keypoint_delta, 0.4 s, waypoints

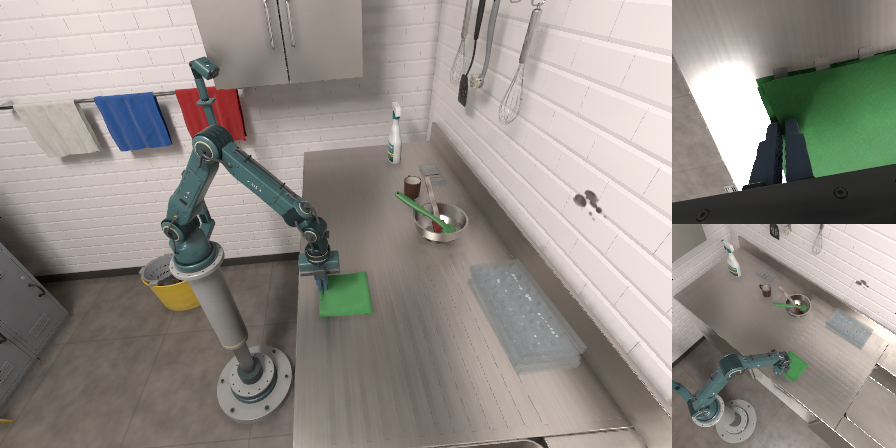R -90 730 626, 0 100 0, 100 0 6, 6. Camera 1647, -4 62 78, 100 7 0

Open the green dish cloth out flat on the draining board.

R507502500494500500503500500
